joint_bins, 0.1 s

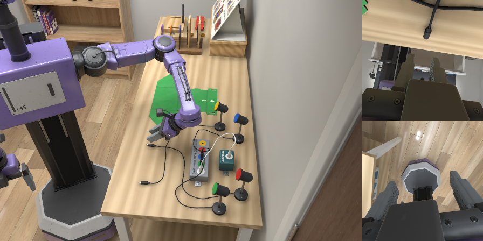R joints 136 22 52 87 105 95 -163, 521 -107 248, 0 0 -100, 0 -100 0, 94. L joints 56 92 106 102 -9 -117 101, 322 376 68, -42 -62 -66, 83 -56 0, 30. Torso joints 693. Base. Camera 1169 121 1013, -65 30 -70, 42 91 0

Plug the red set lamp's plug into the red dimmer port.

128 128 128 128 128 128 128 255 127 127 126 127 126 131 125 83 128 128 128 128
